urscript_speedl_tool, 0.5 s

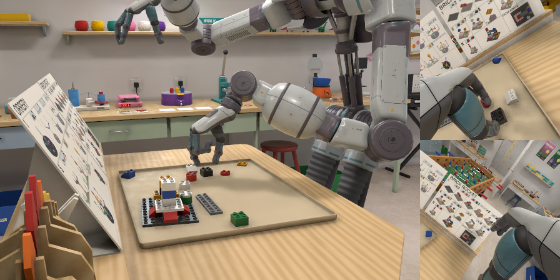R -247 -38 1478, 0 100 0, -90 0 -43, 119, tips 21 -14 152, 30 130 154, 6 130 155. L -14 331 1203, -1 100 0, 92 0 39, 23, tips 21 -28 153, 22 -89 155, 9 -54 93. Camera 390, 0 22 98, 100 1 0

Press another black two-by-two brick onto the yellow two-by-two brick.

speedl(in_tool([0.000, 0.000, 0.000, 0.00, 0.00, 0.00]), a=5) # right
rq_move(0) # right
set_thumb([0.000, 0.000, 0.000]) # right
set_index([0.000, 0.000, 0.000]) # right
set_middle([0.000, 0.000, 0.000]) # right
speedl(in_tool([0.002, 0.001, 0.016, 0.00, 0.00, 0.00]), a=5) # left
rq_move(205) # left
set_thumb([0.000, 0.000, 0.000]) # left
set_index([0.000, 0.000, 0.000]) # left
set_middle([0.000, 0.000, 0.000]) # left
